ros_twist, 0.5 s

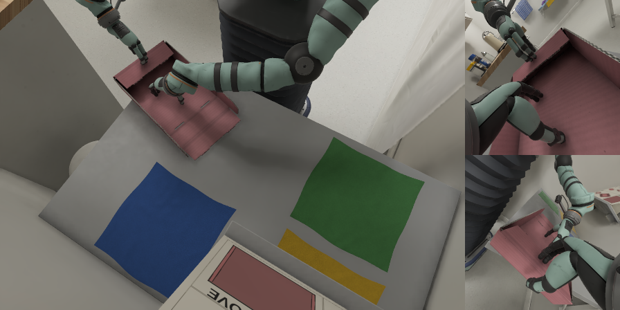R 344 -307 862, 2 8 -100, 27 96 8, 40, tips 13 13 104, 17 65 106, 4 65 105. L 400 -163 814, 1 -1 -100, -7 100 -1, 75, tips 15 2 104, 18 -86 105, 4 -85 105. Base. Camera 718 282 1598, -30 -21 -93, -51 86 -3

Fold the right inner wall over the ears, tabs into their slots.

right_twist: {linear: {x: 0.002, y: 0.012, z: -0.015}, angular: {x: 0.00, y: 0.00, z: 0.00}}
right_gripper: {position: 0.038}
right_thumb: {thumb_x: 0.000, thumb_y: 0.000, thumb_z: 0.000}
right_index: {index_x: 0.002, index_y: 0.000, index_z: -0.002}
right_middle: {middle_x: 0.000, middle_y: 0.000, middle_z: 0.000}
left_twist: {linear: {x: 0.000, y: 0.000, z: 0.000}, angular: {x: 0.00, y: 0.00, z: 0.00}}
left_gripper: {position: 0.076}
left_thumb: {thumb_x: 0.000, thumb_y: 0.000, thumb_z: 0.000}
left_index: {index_x: 0.000, index_y: 0.000, index_z: 0.000}
left_middle: {middle_x: 0.000, middle_y: 0.000, middle_z: 0.000}
cmd_vel: {linear: {x: 0.000, y: 0.000}, angular: {z: 0.000}}
